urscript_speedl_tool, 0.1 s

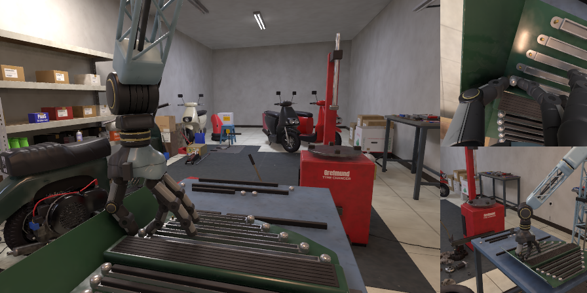R -173 267 525, -1 100 0, 100 1 -1, 15, tips 0 -21 176, 30 110 168, 0 18 178, -30 110 167. Camera 1142, 0 18 98, 100 2 0

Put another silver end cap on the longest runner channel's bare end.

speedl(in_tool([0.000, 0.000, 0.000, 0.00, 0.00, 0.00]), a=5)
rq_move(225)
set_thumb([0.000, 0.000, 0.000])
set_index([0.000, 0.000, 0.000])
set_middle([0.000, 0.000, 0.000])
set_ring([0.000, 0.000, 0.000])
